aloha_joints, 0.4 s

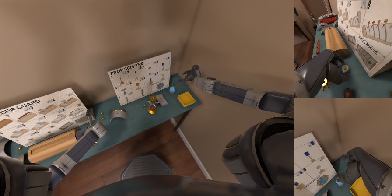R joints 66 75 -120 84 4 -20 143, 600 -308 993, 46 54 -71, 76 -64 0, 36, tips 15 11 124, 15 82 125, 6 43 74, -10 40 66, -21 39 60. L joints 90 30 -128 87 -15 -88 157, 366 346 821, 40 13 -91, 30 -95 0, 25, tips 15 -19 124, 15 -75 125, 6 -44 74, -10 -40 66, -21 -39 60. Torso joints 725. Base. Camera 102 -9 1572, 53 -7 -85, -12 -99 0
[1.568, 0.521, -2.229, 1.515, -0.266, -1.542, 2.736, 0.26, 0.015, -0.019, 0.124, 0.015, -0.075, 0.125, 0.006, -0.044, 0.074, -0.010, -0.040, 0.066, -0.021, -0.039, 0.060, 1.153, 1.310, -2.091, 1.465, 0.068, -0.343, 2.498, 0.38, 0.015, 0.011, 0.124, 0.015, 0.082, 0.125, 0.006, 0.043, 0.074, -0.010, 0.040, 0.066, -0.021, 0.039, 0.060, 0.725, 0.000, 0.000, 0.000]

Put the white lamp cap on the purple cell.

[1.562, 0.517, -2.221, 1.504, -0.270, -1.534, 2.736, 0.21, 0.015, -0.024, 0.124, 0.015, -0.070, 0.125, 0.006, -0.044, 0.075, -0.010, -0.040, 0.066, -0.021, -0.039, 0.060, 1.153, 1.309, -2.091, 1.465, 0.068, -0.343, 2.498, 0.38, 0.015, 0.011, 0.124, 0.015, 0.083, 0.125, 0.006, 0.044, 0.073, -0.010, 0.040, 0.065, -0.021, 0.039, 0.060, 0.725, 0.000, 0.000, 0.000]
